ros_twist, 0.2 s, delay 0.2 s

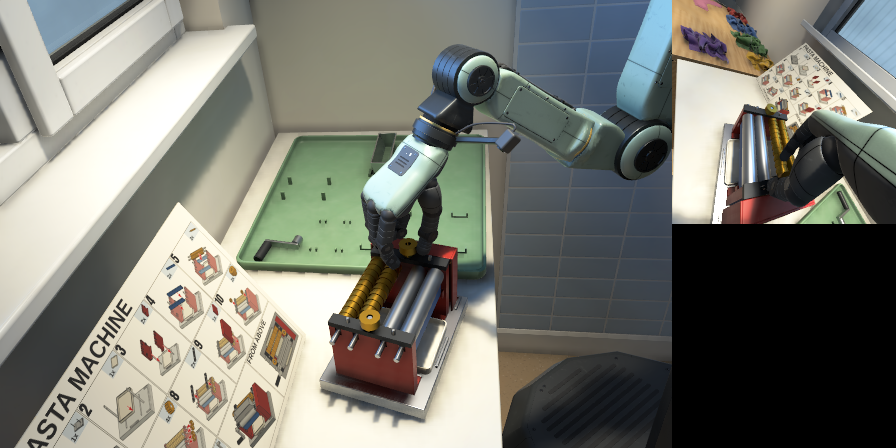R 179 490 157, 0 0 -100, 6 100 0, 18, tips 22 29 149, 20 81 150, 8 52 89, -14 48 80. Base. Camera -365 913 720, 70 -40 -59, -56 -82 -11

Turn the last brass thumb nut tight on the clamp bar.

twist: {linear: {x: 0.044, y: 0.021, z: 0.003}, angular: {x: 0.00, y: 0.00, z: 0.00}}
gripper: {position: 0.015}
thumb: {thumb_x: -0.019, thumb_y: -0.023, thumb_z: 0.001}
index: {index_x: 0.000, index_y: 0.000, index_z: 0.000}
middle: {middle_x: 0.000, middle_y: 0.000, middle_z: 0.000}
ring: {ring_x: 0.000, ring_y: 0.000, ring_z: 0.000}
cmd_vel: {linear: {x: -0.001, y: 0.000}, angular: {z: 0.00}}
